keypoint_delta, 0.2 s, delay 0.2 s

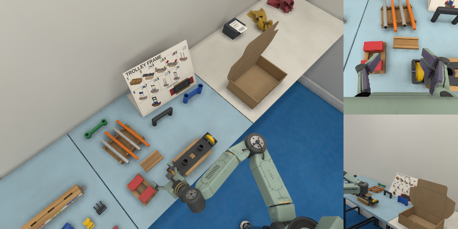R -11 1023 203, -51 69 52, 71 0 70, 97. Base. Camera 1142, 3 89 46, 100 -3 0

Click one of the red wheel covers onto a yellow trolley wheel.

R428528450489489490486491505 B500500500
